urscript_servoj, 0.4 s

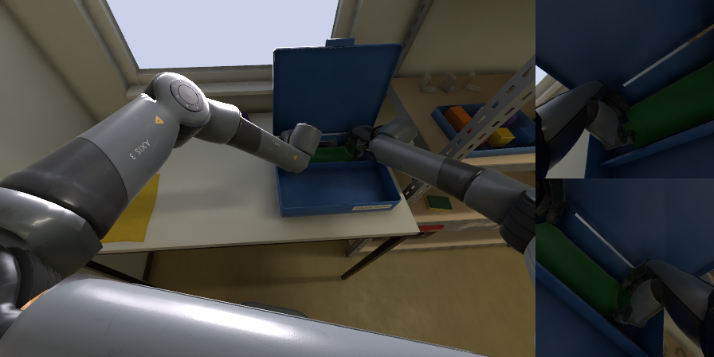R joints 55 44 -77 67 57 -26 29, 716 -199 846, 5 2 -100, 93 37 5, 38, tips 17 20 123, 26 74 125, 6 74 124, -15 74 121. L joints 83 17 -119 69 52 -55 121, 666 14 844, 3 2 -100, -93 -37 -4, 38, tips 17 -19 123, 26 -74 125, 6 -73 125, -15 -74 121. Torso joints 735. Base. Head 10 56. Camera 120 13 1478, 55 10 -83, 17 -99 0
servoj([0.9554, 0.7691, -1.3513, 1.1696, 0.9913, -0.4544, 0.5033]) # right
rq_move(155) # right
set_thumb([0.017, 0.020, 0.123]) # right
set_index([0.026, 0.074, 0.125]) # right
set_middle([0.006, 0.074, 0.124]) # right
set_ring([-0.015, 0.074, 0.121]) # right
servoj([1.4474, 0.3013, -2.0791, 1.2041, 0.8996, -0.9530, 2.1085]) # left
rq_move(154) # left
set_thumb([0.017, -0.019, 0.123]) # left
set_index([0.026, -0.074, 0.125]) # left
set_middle([0.006, -0.073, 0.125]) # left
set_ring([-0.015, -0.074, 0.121]) # left
set_torso([0.735])
set_base([0.000, 0.000, 0.0000])
set_head([0.1730, 0.9781])

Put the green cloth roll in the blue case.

servoj([0.9539, 0.7546, -1.3518, 1.1444, 0.9968, -0.4458, 0.4938]) # right
rq_move(154) # right
set_thumb([0.017, 0.019, 0.123]) # right
set_ring([-0.015, 0.075, 0.121]) # right
servoj([1.4347, 0.2921, -2.0764, 1.1814, 0.8991, -0.9471, 2.0984]) # left
set_middle([0.006, -0.074, 0.125]) # left
set_base([0.000, 0.000, 0.0001])
